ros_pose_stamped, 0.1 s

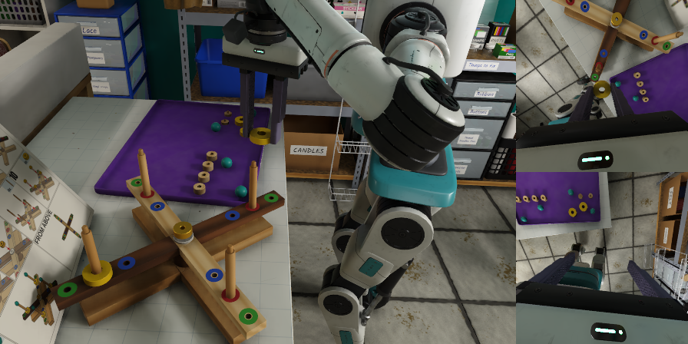R 277 -128 347, 0 0 -100, 0 -100 0, 128. L 272 378 211, 0 0 -100, 99 -11 0, 41. Base. Camera 102 991 568, 22 -79 -57, -96 -29 3
right_pose: {position: {x: 0.2773, y: -0.1280, z: 0.3471}, orientation: {x: -1.000, y: 0.000, z: 0.001, w: 0.002}}
right_gripper: {position: 0.1280}
left_pose: {position: {x: 0.2723, y: 0.3785, z: 0.2106}, orientation: {x: 0.745, y: 0.667, z: 0.000, w: 0.002}}
left_gripper: {position: 0.0408}
base: {forward: 0.0000, left: 0.0000, turn_left: 0.000}

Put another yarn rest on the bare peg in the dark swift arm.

right_pose: {position: {x: 0.2776, y: -0.1280, z: 0.3470}, orientation: {x: -1.000, y: 0.000, z: 0.000, w: 0.001}}
left_pose: {position: {x: 0.2602, y: 0.3961, z: 0.2092}, orientation: {x: 0.730, y: 0.683, z: 0.000, w: -0.003}}
left_gripper: {position: 0.0311}
base: {forward: -0.0001, left: 0.0000, turn_left: 0.000}
